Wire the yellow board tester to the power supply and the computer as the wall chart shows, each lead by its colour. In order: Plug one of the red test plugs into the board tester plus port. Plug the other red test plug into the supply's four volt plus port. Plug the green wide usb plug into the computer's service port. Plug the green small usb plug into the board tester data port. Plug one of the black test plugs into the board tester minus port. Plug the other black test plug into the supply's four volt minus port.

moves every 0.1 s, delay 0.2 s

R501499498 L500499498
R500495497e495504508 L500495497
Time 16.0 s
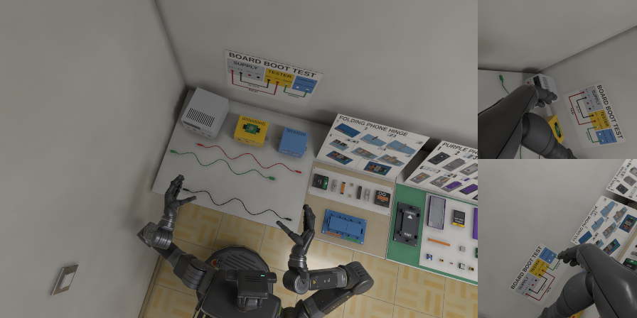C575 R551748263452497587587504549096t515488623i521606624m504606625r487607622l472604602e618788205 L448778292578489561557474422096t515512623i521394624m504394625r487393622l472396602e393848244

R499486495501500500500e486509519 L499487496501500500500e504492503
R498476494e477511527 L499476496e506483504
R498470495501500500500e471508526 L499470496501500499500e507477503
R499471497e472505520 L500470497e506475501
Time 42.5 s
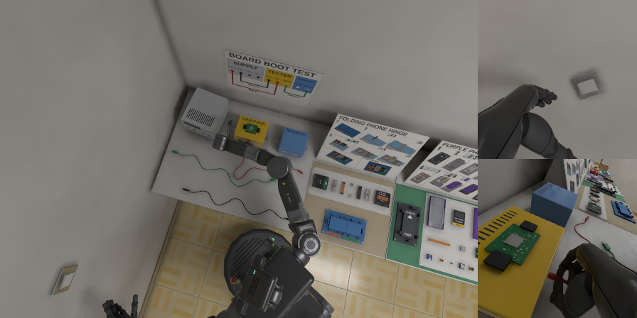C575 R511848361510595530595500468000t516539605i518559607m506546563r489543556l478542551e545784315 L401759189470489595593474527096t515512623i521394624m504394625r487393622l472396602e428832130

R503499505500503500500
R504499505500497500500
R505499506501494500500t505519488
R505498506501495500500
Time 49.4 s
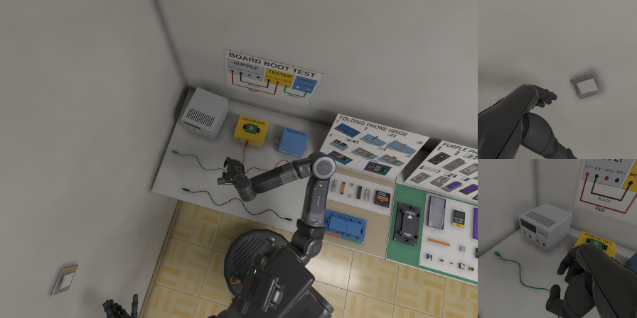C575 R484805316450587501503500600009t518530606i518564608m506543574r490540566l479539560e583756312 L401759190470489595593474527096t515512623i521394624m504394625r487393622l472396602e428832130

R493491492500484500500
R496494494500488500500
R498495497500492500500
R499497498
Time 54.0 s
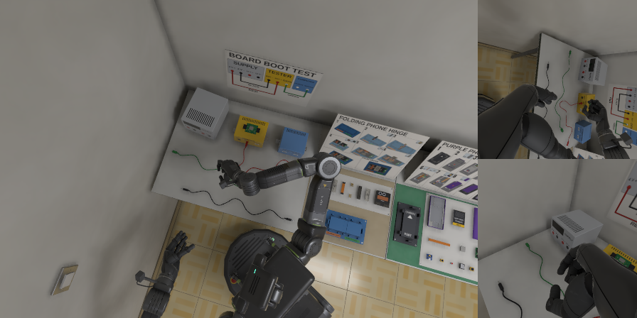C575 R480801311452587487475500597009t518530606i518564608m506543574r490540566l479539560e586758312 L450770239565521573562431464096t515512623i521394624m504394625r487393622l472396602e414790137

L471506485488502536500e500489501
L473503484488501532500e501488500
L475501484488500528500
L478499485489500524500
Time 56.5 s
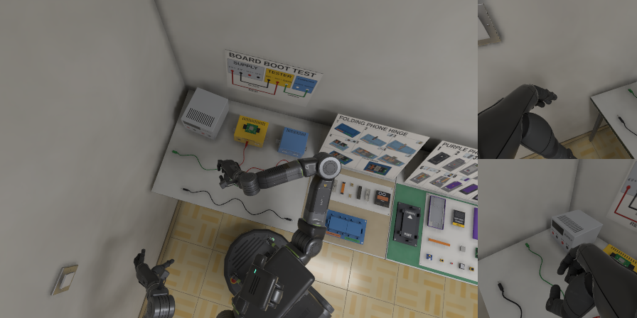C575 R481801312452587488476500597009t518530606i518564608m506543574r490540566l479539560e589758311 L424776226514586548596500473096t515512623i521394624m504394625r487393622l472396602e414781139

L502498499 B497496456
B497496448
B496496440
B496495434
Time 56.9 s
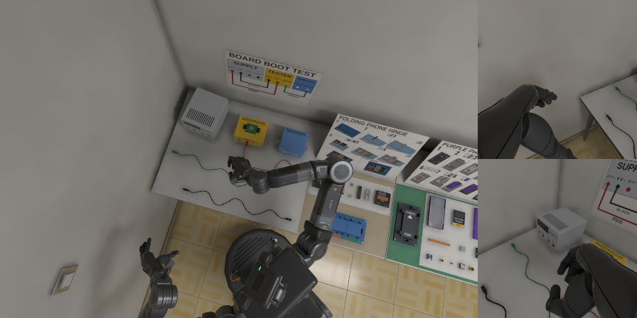C575 R496801318451587493486500599009t518530606i518564608m506543574r490540566l479539560e605758305 L431776238519586546593499462096t515512623i521394624m504394625r487393622l472396602e411781155

B495494428
B495494423
L502499500500500501500 B494494419
B494493416
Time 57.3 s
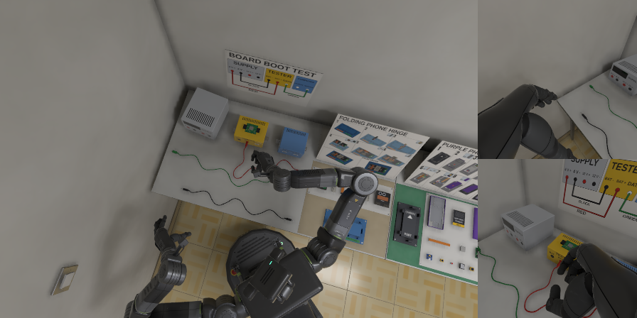C575 R525801325451587503506500600009t518530606i518564608m506543574r490540566l479539560e630758290 L445776259528586542584499445096t515512623i521394624m504394625r487393622l472396602e410781183

B494493414
B495493415
B494494416
B494494416
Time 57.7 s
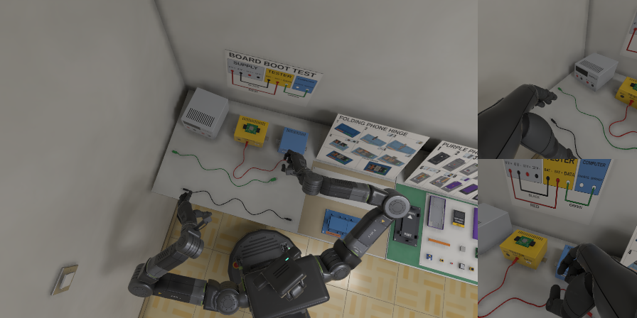C575 R562801325453587514530500596009t518530606i518564608m506543574r490540566l479539560e655758266 L469776280537587534568500427096t515512623i521394624m504394625r487393622l472396602e416781215

B494494420
B495494425
B496494431
L500499499 B496495437
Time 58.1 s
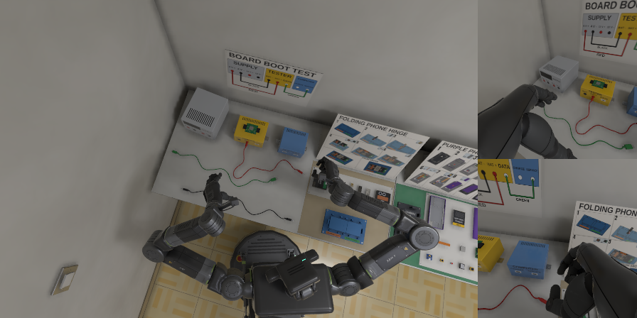C575 R596801317457587525551500586009t518530606i518564608m506543574r490540566l479539560e673758238 L495776295544587524549500413096t515512623i521394624m504394625r487393622l472396602e429781244

B496496443
B497496452
B498497460
B498498470
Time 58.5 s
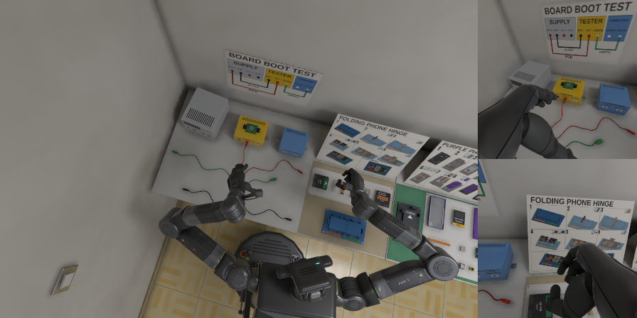C575 R621801305462587532566500576009t518530606i518564608m506543574r490540566l479539560e682758215 L518776302547587516533500405096t515512623i521394624m504394625r487393622l472396602e442781262

B498498479
B499499489
hold
hold
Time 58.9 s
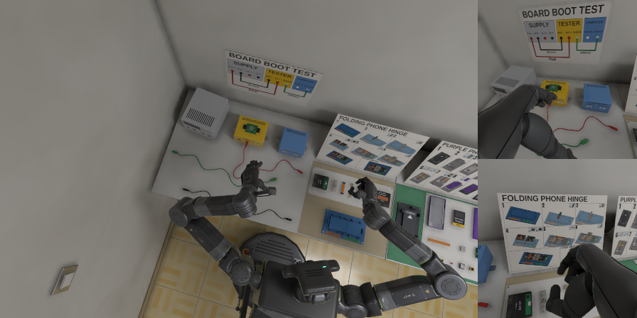C575 R631801299465587535571500570009t518530606i518564608m506543574r490540566l479539560e684758206 L528776304548587513525500403096t515512623i521394624m504394625r487393622l472396602e448781269

hold
Lm500502500
Li498500500m500519499r500511501l500502501
Li496500500m500544485r500542494l502524507
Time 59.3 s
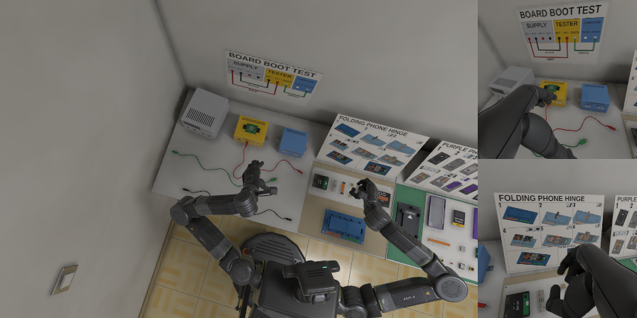C575 R631801299465587535572500570009t518530606i518564608m506543574r490540566l479539560e684758206 L528776304548587512525500403096t515512623i521394624m504394625r487393622l472396602e448781269

Li495500500m501554462r502563467l506554496
Lm502540457r503549448l507560468
Li498500500m502516470l505537455
Lm501504488r501503481l501510466
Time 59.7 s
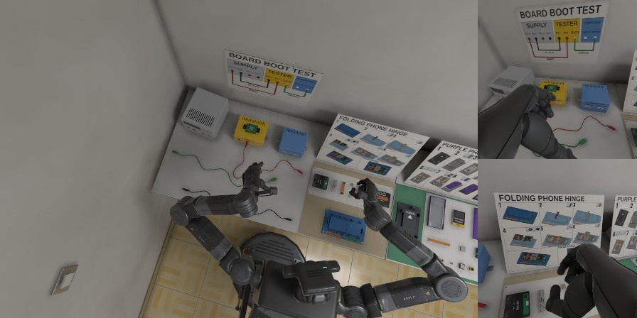C575 R631801299465587535572500570009t518530606i518564608m506543574r490540566l479539560e684758206 L528776304548587512525500403076t515512623i517395624m505448598r489451601l476439605e448781269

Lm500501494l500500486
Li500501500m500500496r500500495l500499494
L503502499500501500500t500494502i500506502m500500497
L506506501500503500500t500489501i500511501
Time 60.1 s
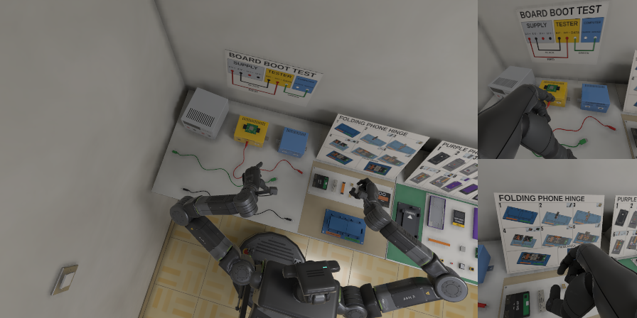C575 R631801299465587535572500570009t518530606i518564608m506543574r490540566l479539560e684758206 L528776304548587512525500403072t515512623i515395624m506457577r490460570l478462562e448781269

L513514504500505501500t500489501i500515498
L520521507500508501500t500490499i500511495
L528531510501511501500t500491495i500510488
L533537512501514501500t500489489i501511485
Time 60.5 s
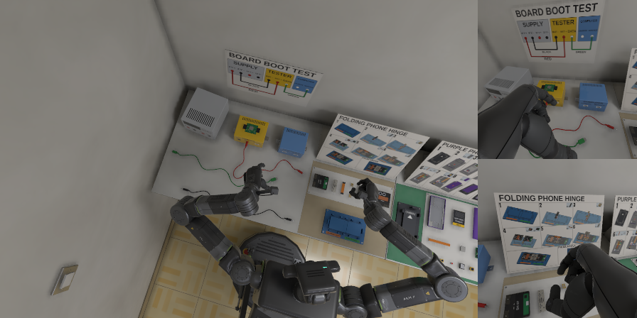C575 R631801299465587535572500570009t518530606i518564608m506543574r490540566l479539560e684758206 L531779305548587510520500402053t515501625i515410624m506456575r490460566l479461560e449783270

L537542514501515501500t501488484i501511488
L538543514500515501500t501490487i501510494
L538543514500515501500t501489493i501509499
L538543515501516501500t500490497i500505500
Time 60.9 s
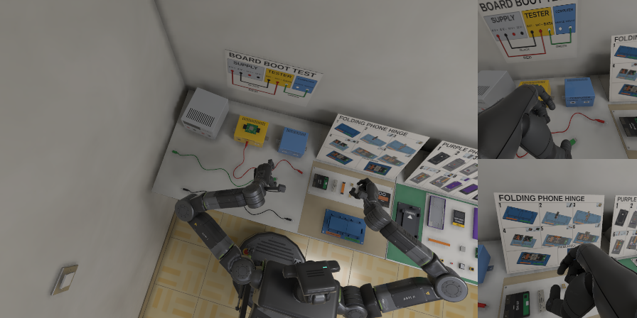C575 R631801299465587535572500570009t518530606i518564608m506543574r490540566l479539560e684758206 L544794310548588502502501400030t516486611i516425608m506456575r490460566l479461560e453791275

L539543515501516501500t501490499i501505500
L538542515501515501500t499500499i500503499m500500499
L539543515501515502500t500495498i501510496m500500497r500499498l500499498
L538543515501515501500t500502500i500501500m500499500r500499500l501500500
